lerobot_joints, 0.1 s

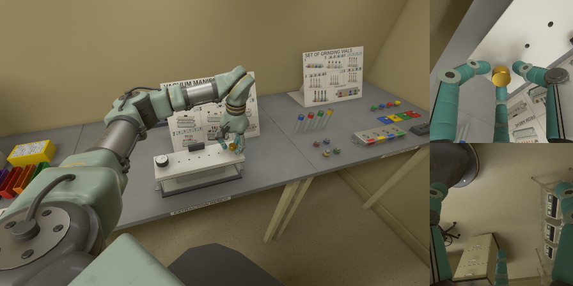R joints 162 67 -127 102 -123 153 -129, 333 -431 441, 0 0 -100, 14 -99 0, 142, tips 0 -84 145, 73 42 146, -72 42 146. L joints 76 45 -71 91 -142 123 126, 537 284 140, 0 0 -100, -56 83 0, 36, tips 0 26 147, 22 -13 147, -22 -13 147. Torso joints 421. Base. Head 35 42. Camera 93 47 613, 60 43 -68, 58 -82 0
{"right_j1.pos": 162.1, "right_j2.pos": 67.0, "right_j3.pos": -127.0, "right_j4.pos": 102.2, "right_j5.pos": -123.5, "right_j6.pos": 153.2, "right_j7.pos": -129.4, "right_grip.pos": 100, "right_thumb_x.pos": 0.0, "right_thumb_y.pos": -83.7, "right_thumb_z.pos": 145.5, "right_index_x.pos": 73.0, "right_index_y.pos": 41.6, "right_index_z.pos": 145.5, "right_middle_x.pos": -72.4, "right_middle_y.pos": 42.3, "right_middle_z.pos": 145.8, "left_j1.pos": 76.3, "left_j2.pos": 44.8, "left_j3.pos": -71.2, "left_j4.pos": 91.0, "left_j5.pos": -142.4, "left_j6.pos": 122.7, "left_j7.pos": 125.7, "left_grip.pos": 25, "left_thumb_x.pos": 0.0, "left_thumb_y.pos": 26.2, "left_thumb_z.pos": 146.6, "left_index_x.pos": 22.5, "left_index_y.pos": -12.9, "left_index_z.pos": 146.5, "left_middle_x.pos": -22.1, "left_middle_y.pos": -12.7, "left_middle_z.pos": 146.7, "t1.pos": 421.3, "forward.pos": 0.0, "left.pos": 0.0, "turn_left.pos": 0.0, "pan.pos": 35.2, "tilt.pos": 42.4}

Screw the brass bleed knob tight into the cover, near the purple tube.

{"right_j1.pos": 162.2, "right_j2.pos": 66.9, "right_j3.pos": -127.0, "right_j4.pos": 102.1, "right_j5.pos": -123.5, "right_j6.pos": 153.3, "right_j7.pos": -129.5, "right_grip.pos": 100, "right_thumb_x.pos": 0.0, "right_thumb_y.pos": -83.8, "right_thumb_z.pos": 145.4, "right_index_x.pos": 73.1, "right_index_y.pos": 41.6, "right_index_z.pos": 145.4, "right_middle_x.pos": -72.4, "right_middle_y.pos": 41.5, "right_middle_z.pos": 145.8, "left_j1.pos": 72.3, "left_j2.pos": 43.5, "left_j3.pos": -64.4, "left_j4.pos": 90.9, "left_j5.pos": -149.8, "left_j6.pos": 129.4, "left_j7.pos": 156.7, "left_grip.pos": 25, "left_thumb_x.pos": 0.0, "left_thumb_y.pos": 26.5, "left_thumb_z.pos": 146.6, "left_index_x.pos": 22.0, "left_index_y.pos": -12.9, "left_index_z.pos": 146.5, "left_middle_x.pos": -22.0, "left_middle_y.pos": -12.3, "left_middle_z.pos": 146.7, "t1.pos": 420.9, "forward.pos": -0.1, "left.pos": -0.2, "turn_left.pos": 0.0, "pan.pos": 35.3, "tilt.pos": 42.4}
